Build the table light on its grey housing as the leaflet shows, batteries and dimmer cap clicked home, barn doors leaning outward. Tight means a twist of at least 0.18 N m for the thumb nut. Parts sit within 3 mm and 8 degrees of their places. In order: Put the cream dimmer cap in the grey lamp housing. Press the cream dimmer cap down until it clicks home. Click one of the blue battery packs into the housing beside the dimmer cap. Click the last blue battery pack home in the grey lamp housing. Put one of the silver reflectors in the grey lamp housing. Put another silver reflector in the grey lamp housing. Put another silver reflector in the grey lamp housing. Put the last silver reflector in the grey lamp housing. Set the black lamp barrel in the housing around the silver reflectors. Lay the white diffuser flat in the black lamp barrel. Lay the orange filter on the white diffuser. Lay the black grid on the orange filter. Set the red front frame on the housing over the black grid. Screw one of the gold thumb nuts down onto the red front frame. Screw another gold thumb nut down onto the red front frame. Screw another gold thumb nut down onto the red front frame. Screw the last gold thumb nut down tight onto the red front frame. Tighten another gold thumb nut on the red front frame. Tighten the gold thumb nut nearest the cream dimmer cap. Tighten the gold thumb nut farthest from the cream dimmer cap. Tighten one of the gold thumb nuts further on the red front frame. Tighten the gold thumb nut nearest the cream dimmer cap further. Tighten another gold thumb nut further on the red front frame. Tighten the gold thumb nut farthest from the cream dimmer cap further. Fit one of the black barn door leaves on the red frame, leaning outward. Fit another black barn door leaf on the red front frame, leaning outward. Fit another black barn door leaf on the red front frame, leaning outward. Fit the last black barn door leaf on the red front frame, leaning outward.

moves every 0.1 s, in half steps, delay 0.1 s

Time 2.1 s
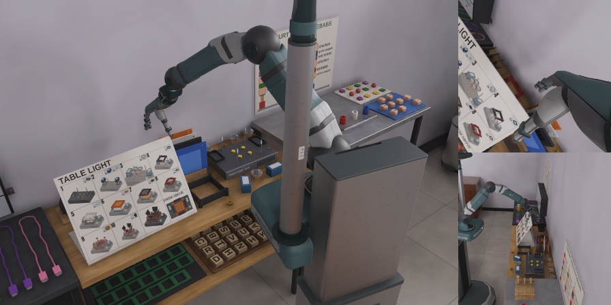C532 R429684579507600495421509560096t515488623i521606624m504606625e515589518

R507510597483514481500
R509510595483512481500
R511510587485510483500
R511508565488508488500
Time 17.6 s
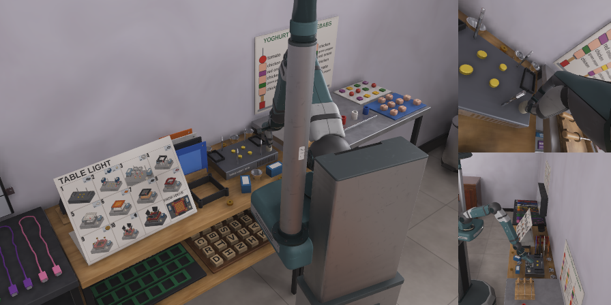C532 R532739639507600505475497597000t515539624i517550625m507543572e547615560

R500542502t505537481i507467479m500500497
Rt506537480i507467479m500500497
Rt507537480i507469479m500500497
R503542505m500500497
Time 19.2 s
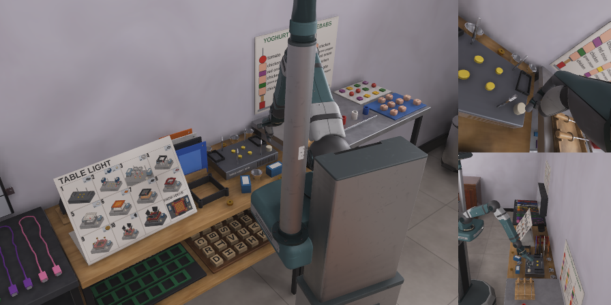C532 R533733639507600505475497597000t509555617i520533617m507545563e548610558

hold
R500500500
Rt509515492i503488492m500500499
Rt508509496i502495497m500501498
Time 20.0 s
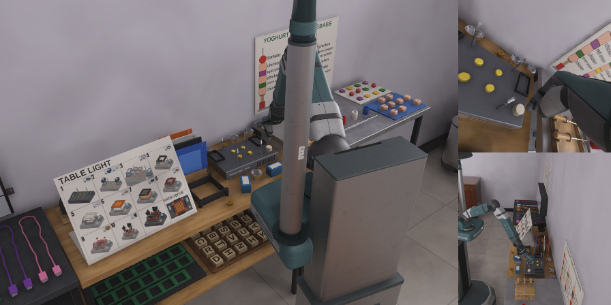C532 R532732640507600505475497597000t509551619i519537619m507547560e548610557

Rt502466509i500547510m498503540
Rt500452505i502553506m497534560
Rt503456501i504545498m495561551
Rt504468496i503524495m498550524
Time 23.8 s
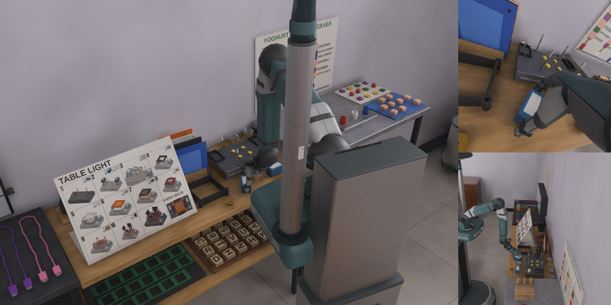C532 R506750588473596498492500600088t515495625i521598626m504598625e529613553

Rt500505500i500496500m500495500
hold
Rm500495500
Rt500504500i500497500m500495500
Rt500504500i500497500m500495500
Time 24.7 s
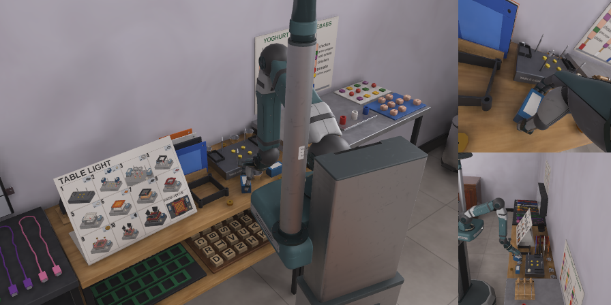C532 R506750588473596498492500600068t515505625i521589626m504587625e529613553

Rt500499500i500497500
Ri500497500
Ri500497500
Rt501521499i500489500m501493499
Rt503543493i499475497m501485498
Rt505557482i499464492m501480496
Ri499463492
Rt505556481i499461491m500478495
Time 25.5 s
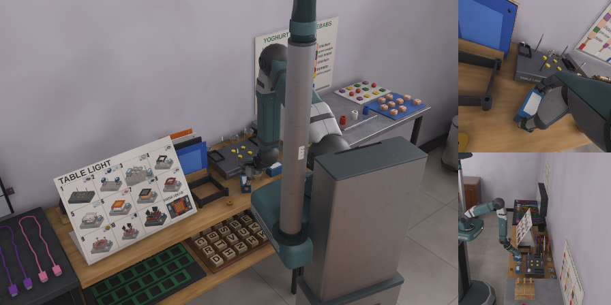C532 R506750588473596498492500600063t516508625i521586626m504586625e529613553

hold
R500496500i500461490
R498488500
R491470496500498500500
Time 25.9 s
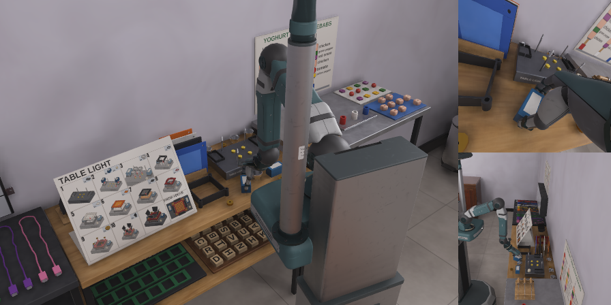C532 R506750588473596498492500600063t516508625i520586626m503586625e529613553

R480446488500494500500
R465422480500490500500
R449408468500484500500
R436400460500480500500
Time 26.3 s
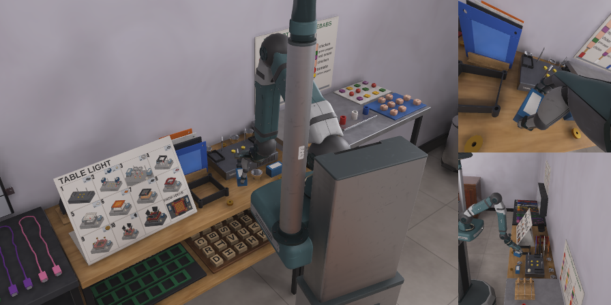C532 R500737585473596497487500599063t516508625i521586626m504586625e529603546

R431396453500480500500
R430396449500480500500
R429400445500478500500
R426416438500476500500
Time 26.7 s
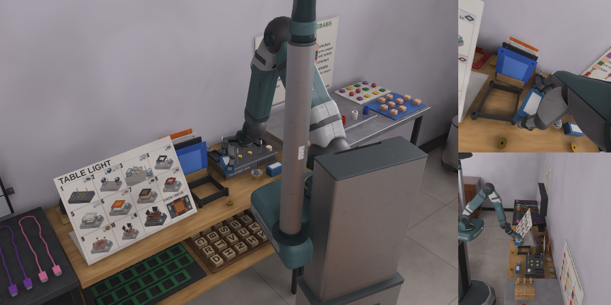C532 R487716575474596493472500596063t516508625i521585626m504586625e530586528

R422440425500474500500
R416464412498472500500
R414484403498468500500
R413496395500468502500t503556480
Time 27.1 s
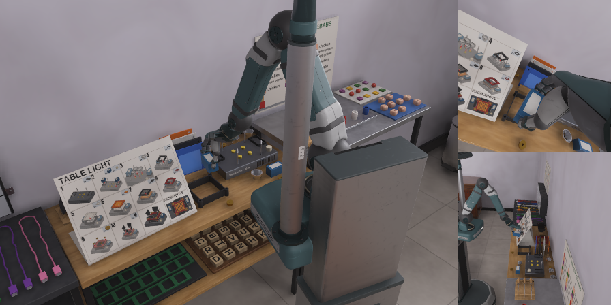C532 R471705560477597488454500589063t516508625i521585626m504586625e531579513

R419500386500466502500
R426500379500466500500
R435500377500466500500
R441500374498466502500
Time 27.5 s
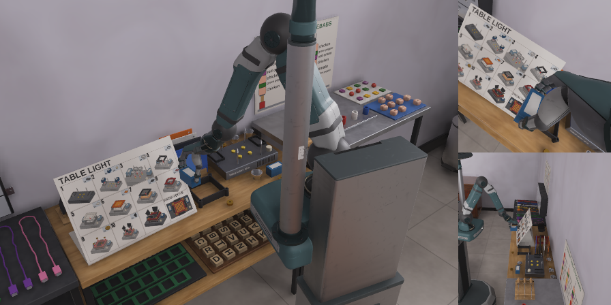C532 R455705534481597483432500573063t514508625i521585626m504586625e525578504

R450500371498468502500
R457500366498466502500
R465500364500466500500
R473500365500466500500t507556481i499463491
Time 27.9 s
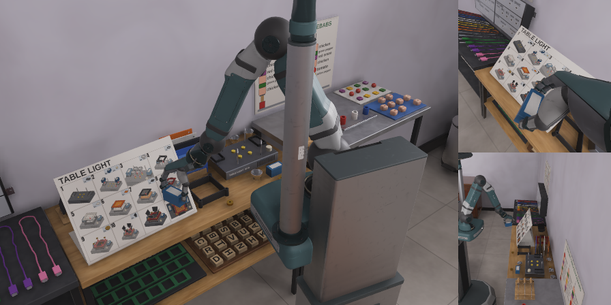C532 R447705511485597479418500558063t513508625i521585626m504586625e522578497

R480500371498468500500
R487500390498474500500
R494500420498482502500
R496500453498490502500
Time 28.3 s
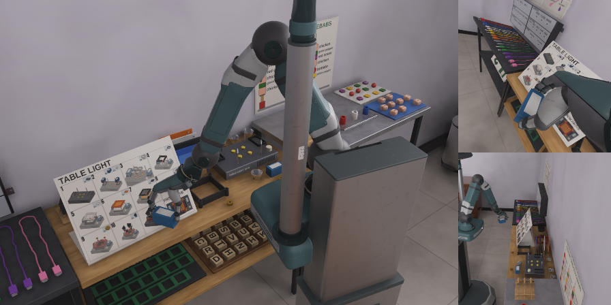C532 R444705488490597476408500540063t514508625i521585626m504586625e520578489

R500500478
hold
hold
hold
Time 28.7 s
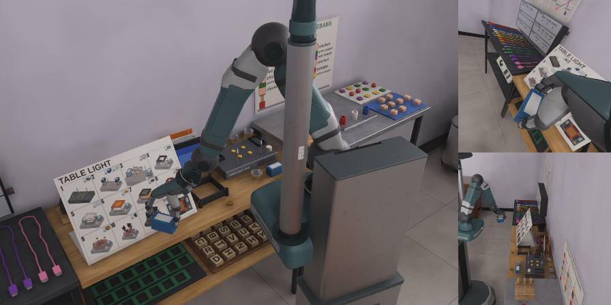C532 R444705483490596475407500537063t515508625i521585626m504586625e520579487

B500500498
B500500492
B500500484
B501500474
R500498502 B501500466
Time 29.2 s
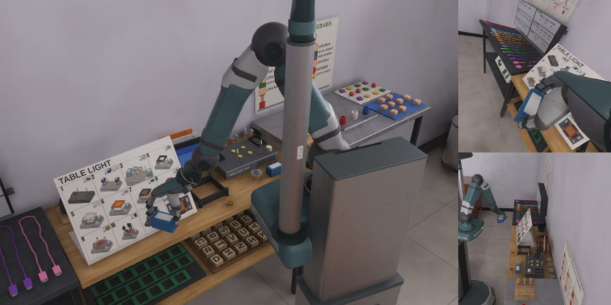C532 R444705486489596475408500539063t515508625i521585626m504586625e520579488

B501500457
R502498502 B501500450
B501500443
B501500437
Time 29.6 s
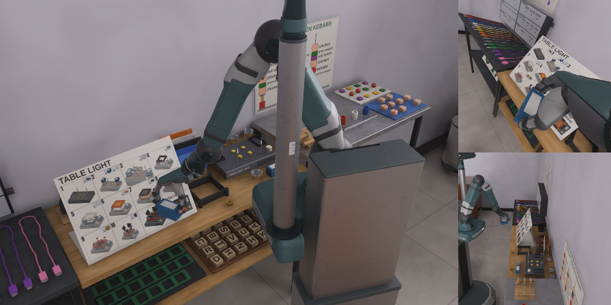C532 R447705503486596477414500552063t515508625i521585626m504586625e524578495

Rt507556481i499462491 B502500431
B502500426
R500498502 B502500422
B502500419
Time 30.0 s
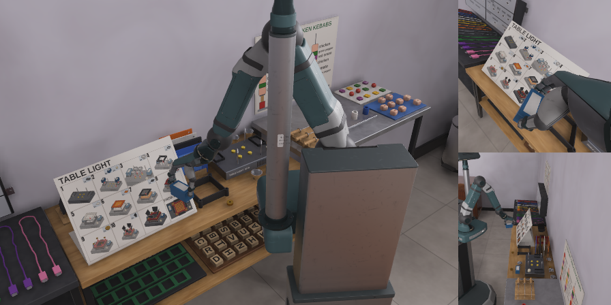C532 R454705524482596480425500566063t516507625i521585626m504585625e528578502

B502500417
R502500501500500500500 B502500415
B502500415
B502500415
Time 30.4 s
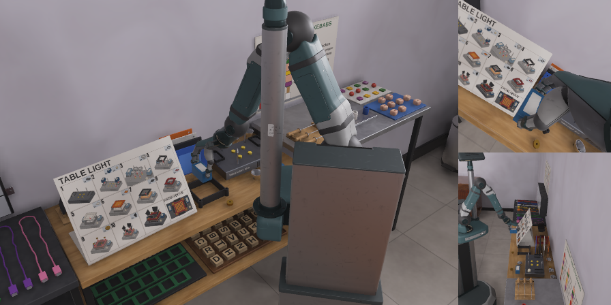C532 R470705550478596485443500582063t517507625i521585626m503585625e536579511

B502500417
B502500418
B502500422
B501500427
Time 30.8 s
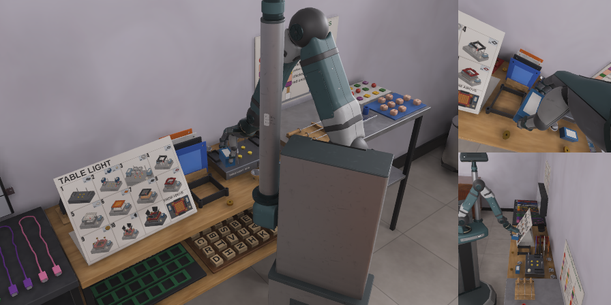C532 R495705573475596491468500595063t517507625i521585626m503585625e549579519

B501500432
B501500438
R500498500t504556481 B502500444
R500498500 B502500451
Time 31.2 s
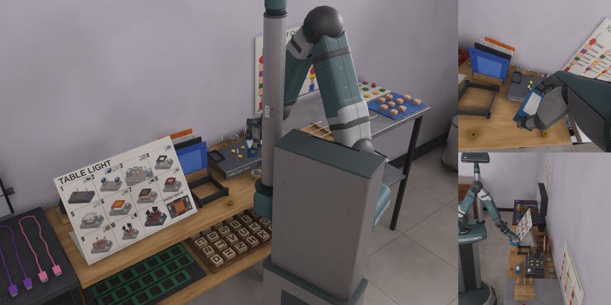C532 R513705584474596496484500599063t517507625i521585626m503585625e555579521

B501500459
B500500467
R498498499 B500500476
B501500485
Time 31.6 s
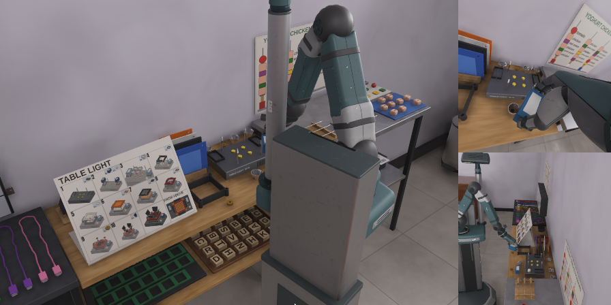C532 R528705590473596499497500600063t516507625i521585626m503585625e562579522

B501500493
B504500499
Rt503556481 B512500503
R500500500 B522500506
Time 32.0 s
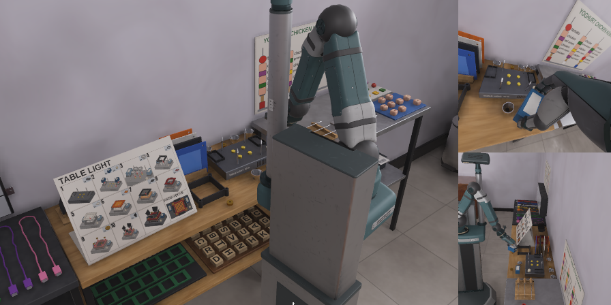C532 R531705592473596500500500600063t516507625i521585626m503585625e563579522

R503500502 B531500508
B540500510
B548500513
B554501515
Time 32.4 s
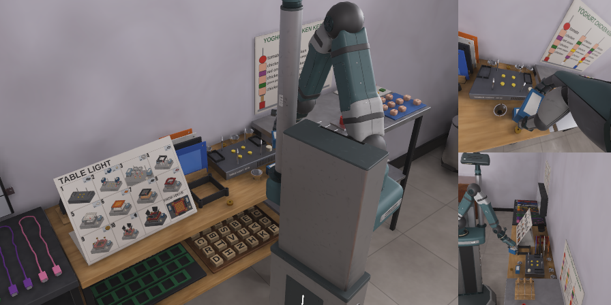C532 R537705599473596500498500600063t515507625i521585626m503585625e571579531

B560501516
B565501516
B569501516
B571501518
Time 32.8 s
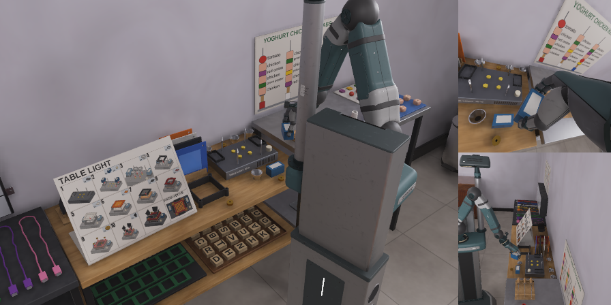C532 R549705615473596498493500600063t515507625i521585626m503585625e586579548

B572501518
B572501518
B570501517
B567501517
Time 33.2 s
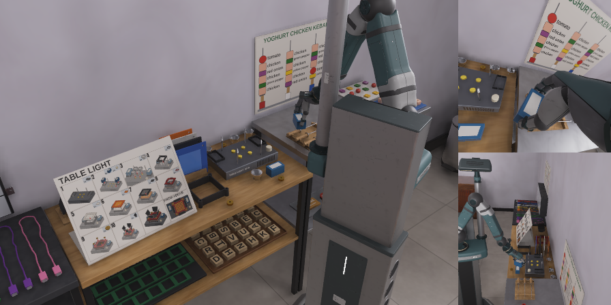C532 R566705638473596497487500599063t515507625i521585626m503586625e608579575

B562501516
B557501514
B550501512
B543500510
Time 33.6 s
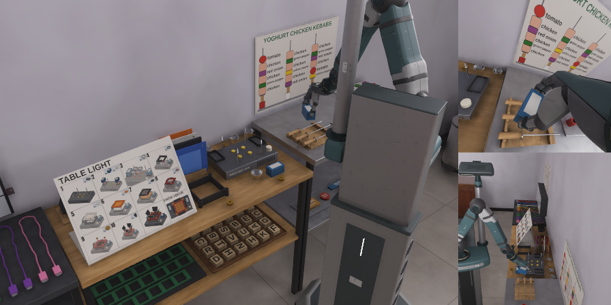C532 R576705653474596496483500599063t515507625i521585626m503586625e619579590

B534500508
B525500507
B516500505
hold
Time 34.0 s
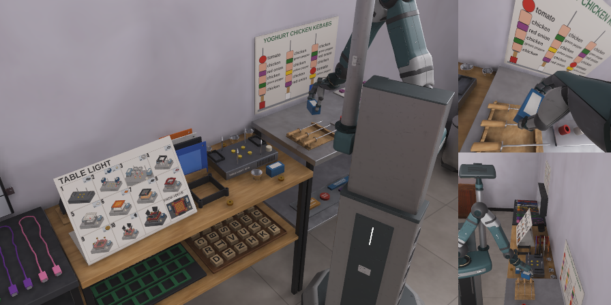C532 R582705664474596495481500598063t515507625i521585626m503586625e627579602

hold
hold
hold
hold
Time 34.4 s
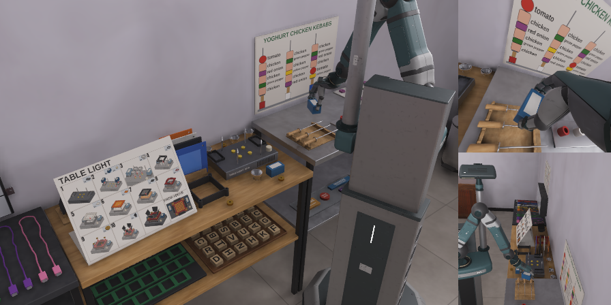C532 R582705665474596495480500598063t515507625i521585626m503586625e628579603

R486498500500498500500
R465498500500494500500
R434500501500488500500
R408498498500482500500
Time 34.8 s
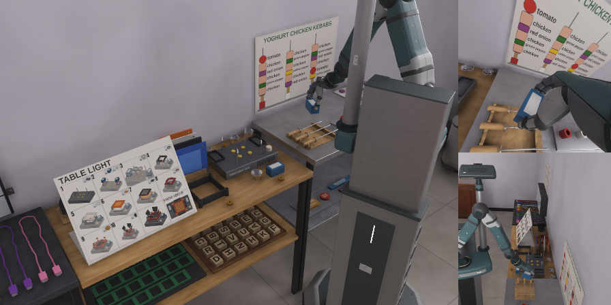C532 R578705665474596494477500597063t515507625i521585626m503586625e625580604

R392498486500478500500
R387498474500476500500
R387502465500478500500
R389510466500478503500
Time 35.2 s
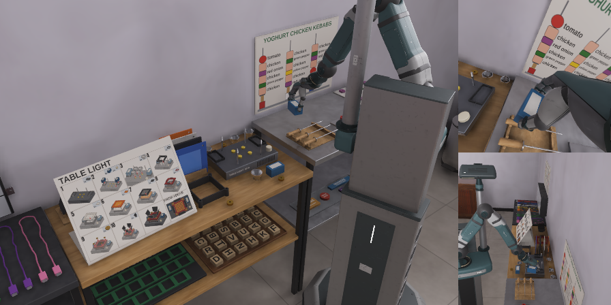C532 R556705662476596489462501593063t515507625i521585626m503586625e615584605

R393530473500482503500
R400552480499484501500
R408568490500486500500
R415576494501488501500
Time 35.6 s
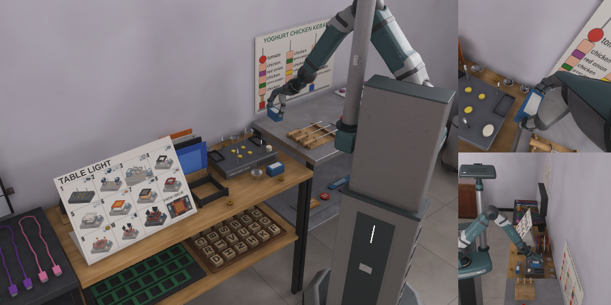C532 R535713657477596486451501587063t515507625i521585626m503586625e602594608

R432580496500492503500
R450578497500496503500
R472560498
R489538500500498500500
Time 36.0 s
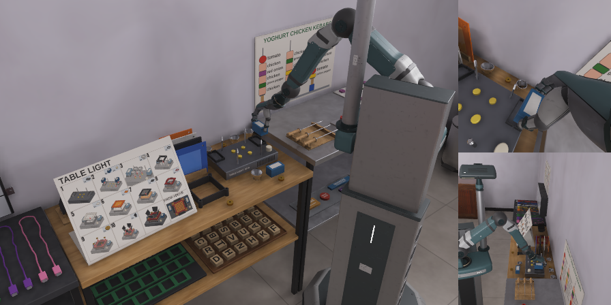C532 R521730657477596485446501584063t515507625i521585626m503586625e591608613

R497516500
R501506499
hold
hold
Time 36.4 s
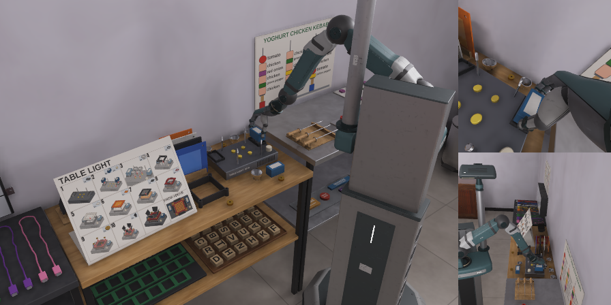C532 R521733657478596485445501584063t515507625i521585626m503586625e590610613

hold
R500506503
R500514503
R500516503
R501512501
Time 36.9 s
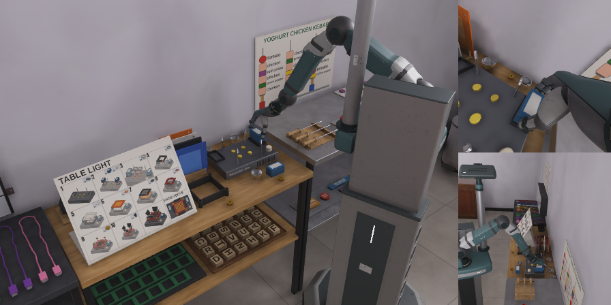C532 R521735657478596485446501584063t515507625i521585626m503586625e589611614

R503508500
R501506499
R500504500
R500502500
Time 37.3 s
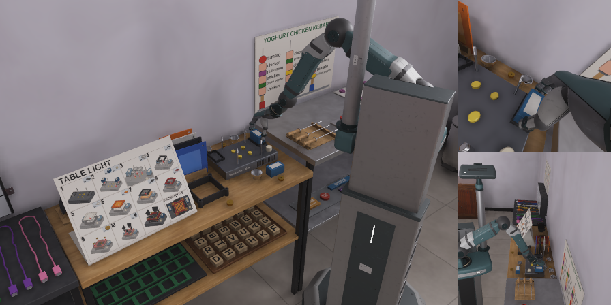C532 R521737657478596485446501584063t515507625i521585626m503586625e588613615

hold
hold
hold
R501506499
R500514500
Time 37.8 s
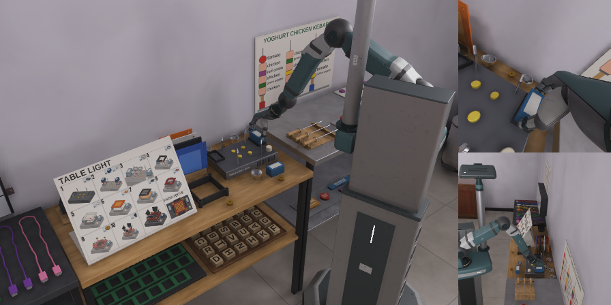C532 R521738657478596485446501584063t515507625i521585626m503586625e588613615

R500522500499502499500
R501530501497502497500
R501536501t505557480i499463491
R501540499498500496500
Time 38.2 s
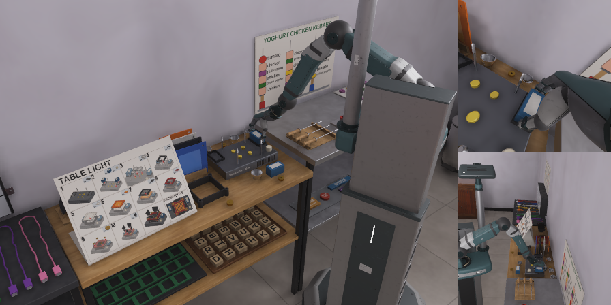C532 R520739658477596484446501584063t515506624i521584625m504584625e587615615

R503540497
R504540498
R504540498
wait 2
R504534498
R504526498
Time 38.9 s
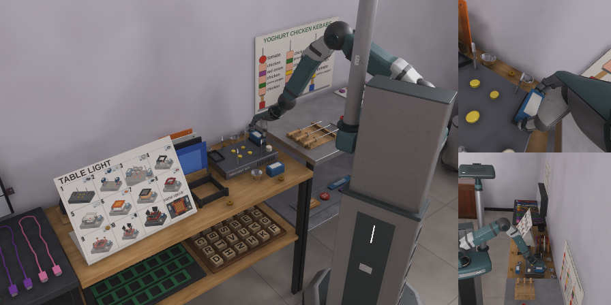C532 R520740658478596485446501584063t515506624i520583625m504584624e587615616

R504516498499500499500
R504506498500500500500
R504500498
R504496498
